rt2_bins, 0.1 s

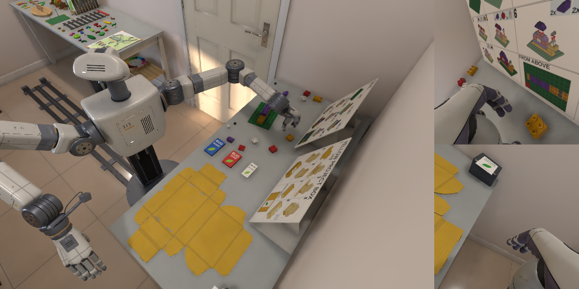R 463 -377 131, 0 0 -100, 100 0 0, 96, tips 15 -12 123, 21 106 124, 4 106 125, -13 107 122, -28 104 102. L 507 609 67, 0 0 -100, -19 -98 0, 47, tips 15 -16 124, 23 -77 126, 6 -78 125, -10 -40 66, -22 -39 60. Base. Camera 882 -186 930, -48 40 -78, 66 75 -2

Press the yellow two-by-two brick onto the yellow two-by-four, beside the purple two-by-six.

0 128 128 128 128 128 128 0 128 128 128 128 128 128 128 128 128 128 128 128 128 128 128 134 126 123 128 128 136 131 128 128 128 128 128 128 128 128 128 128 128 128 128 128 128 128 128 128
